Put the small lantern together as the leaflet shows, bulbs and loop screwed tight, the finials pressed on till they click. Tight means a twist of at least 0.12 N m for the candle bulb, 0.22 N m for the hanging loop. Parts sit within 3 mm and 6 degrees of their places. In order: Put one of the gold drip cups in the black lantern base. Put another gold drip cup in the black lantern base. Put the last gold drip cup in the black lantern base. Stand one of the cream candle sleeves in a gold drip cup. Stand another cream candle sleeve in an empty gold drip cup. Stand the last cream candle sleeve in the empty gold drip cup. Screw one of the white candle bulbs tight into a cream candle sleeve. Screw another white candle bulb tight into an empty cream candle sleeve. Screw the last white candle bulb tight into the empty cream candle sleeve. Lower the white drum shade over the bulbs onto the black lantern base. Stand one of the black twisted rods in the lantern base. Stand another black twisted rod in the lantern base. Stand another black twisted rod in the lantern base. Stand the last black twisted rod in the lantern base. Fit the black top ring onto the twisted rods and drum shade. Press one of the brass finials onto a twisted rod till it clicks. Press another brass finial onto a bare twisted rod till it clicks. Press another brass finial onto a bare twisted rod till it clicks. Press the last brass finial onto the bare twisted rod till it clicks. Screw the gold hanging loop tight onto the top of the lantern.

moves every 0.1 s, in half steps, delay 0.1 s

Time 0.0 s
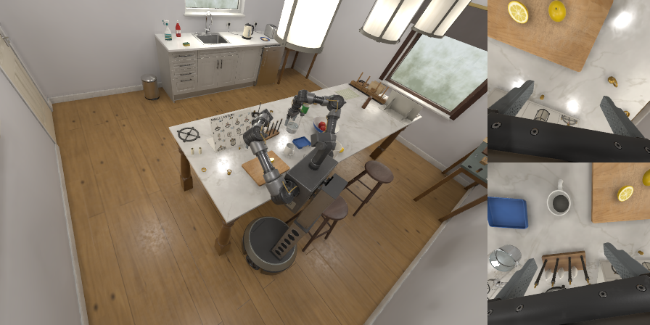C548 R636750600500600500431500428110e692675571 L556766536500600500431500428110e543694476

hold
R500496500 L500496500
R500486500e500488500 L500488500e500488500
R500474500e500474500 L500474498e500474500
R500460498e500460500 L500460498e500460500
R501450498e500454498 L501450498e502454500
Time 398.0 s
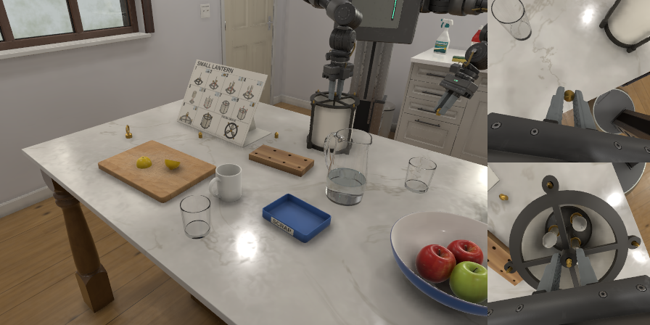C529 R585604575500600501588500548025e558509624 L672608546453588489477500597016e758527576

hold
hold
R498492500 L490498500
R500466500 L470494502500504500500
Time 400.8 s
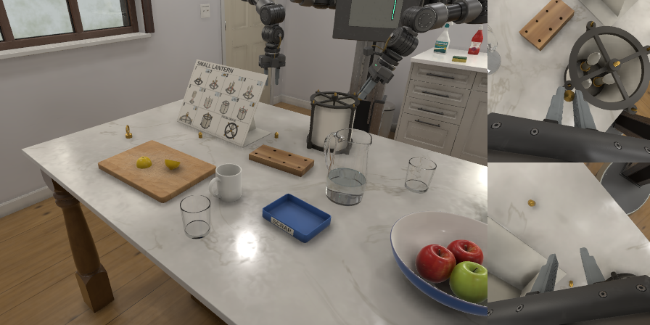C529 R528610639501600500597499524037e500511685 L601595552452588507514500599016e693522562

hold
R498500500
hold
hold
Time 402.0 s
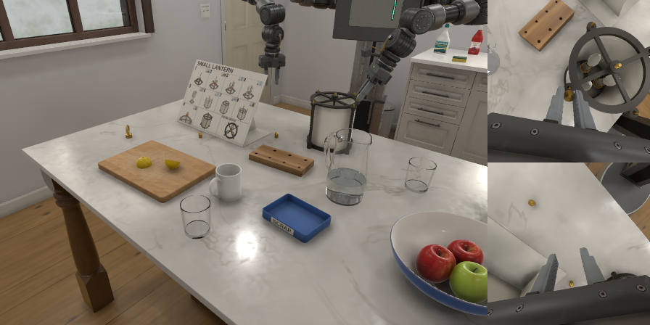C529 R528610639501600500597499524037e500511685 L600597552452588507514500599016e692523562

L492506504
L492508504
L490508502
L492508500
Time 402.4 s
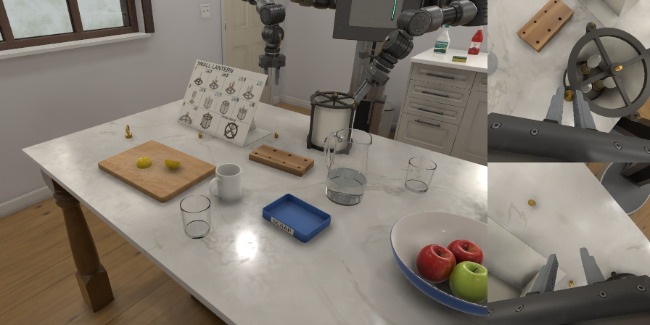C529 R528610639501600500597499524037e500511685 L598598552452588507514500599016e690524563

L494508502
L498508502
L498510502
L500510500
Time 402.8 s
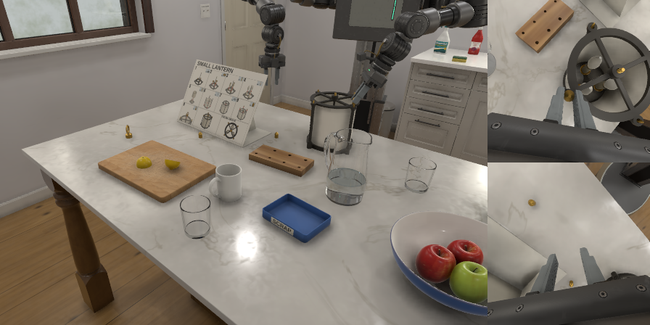C529 R528610639501600500597499524037e500511685 L597600553452588507514500599016e688525563

L500512500
L500512500
L500512500
L502510500
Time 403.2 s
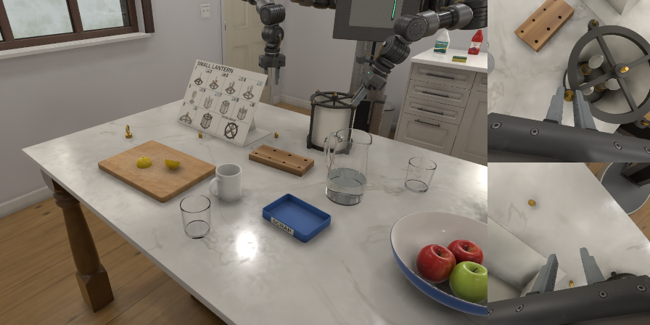C529 R528610639501600500597499524037e500511685 L597602553452588507514500599016e688526563

L502516500
L502518500
R500502498
hold
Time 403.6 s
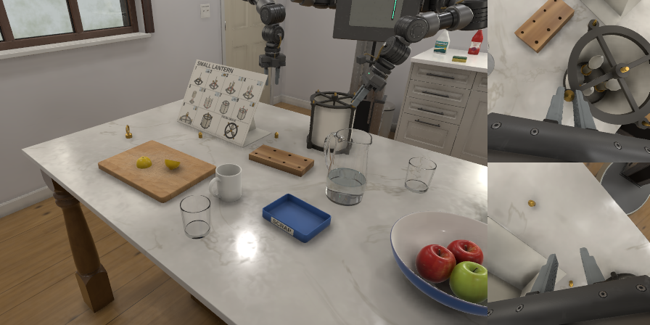C529 R528609640501600500597499524037e500511685 L597602553451587506514500599016e688527563

hold
hold
L502512498
L502508498500500498512
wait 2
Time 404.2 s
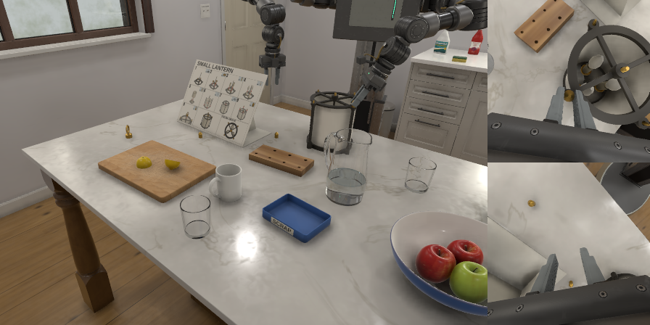C529 R528610640501600500597499524037e500511685 L597602553451587507514500599016e688527563

L498500500
R498502502500502500500 L500496502
R486514510500510500500 L500474502
R472528520500520500500 L506452502500502498500e506458500
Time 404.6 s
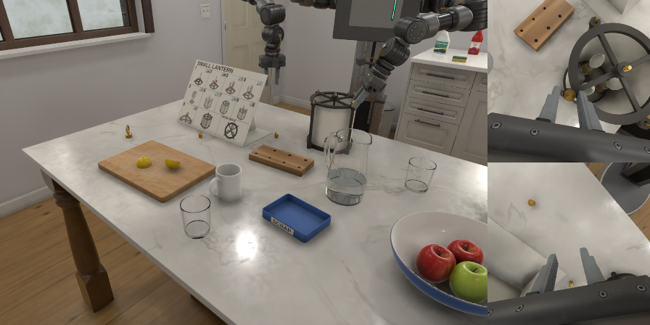C529 R528610639501600500597499524037e500511685 L597603553452587507514500599028e688527563

R456548534500532502500 L532446506498504492500e520448494
R442560543500542502500e483552556 L566462517496506486500
R433570551500550502500 L592490521496508482500
R429574553500554502500 L606512523496510480500
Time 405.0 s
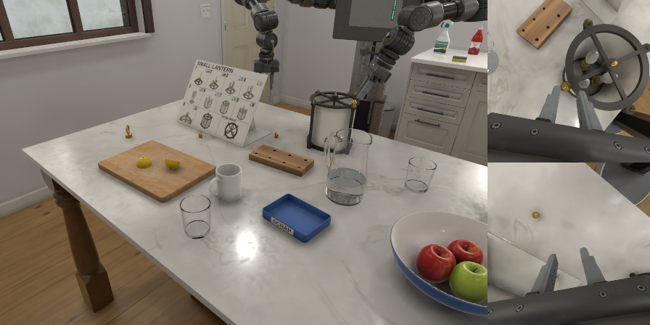C529 R520618645501600500600499505037e498517692 L602595554456590507516501599028e692519562

R434570547498550502500 L610526523496512480500
R440562541498544502500 L612528523494512480500
R456546532500534500500 L612530523494512478500
R470532524500524500500 L610526523494510478500
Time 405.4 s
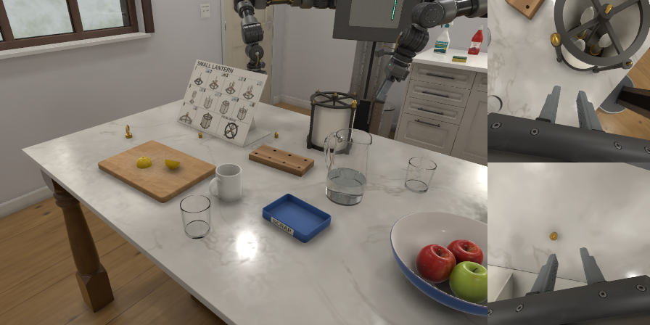C529 R507632654500600500596500471037e496527703 L623598558468595506523502597028e704517561

R484516512 L610526523496510478500
L610526523496510478500
L610526523496510478500
R502500500 L610526523494512478500e544492504
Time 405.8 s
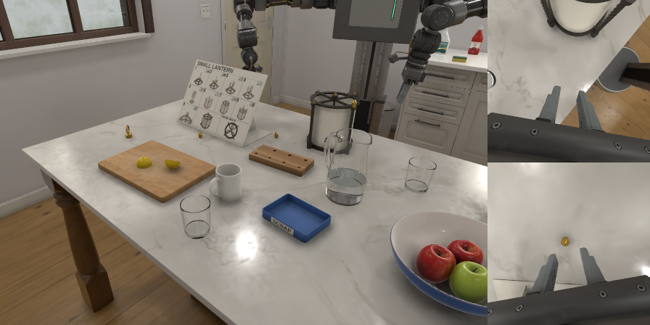C529 R503636658500600500592500461037e496529705 L645603563483598504530502595028e714516561

L604524521494510480500
L594522521496510482500
L576518517498506484500
L554512511498506488500
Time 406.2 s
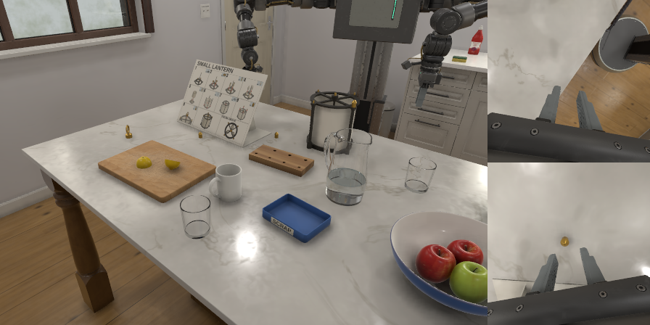C529 R503636658500600500592500461037e496529705 L665608567496600501537501593028e723515563

L526506504
L510502502
hold
hold
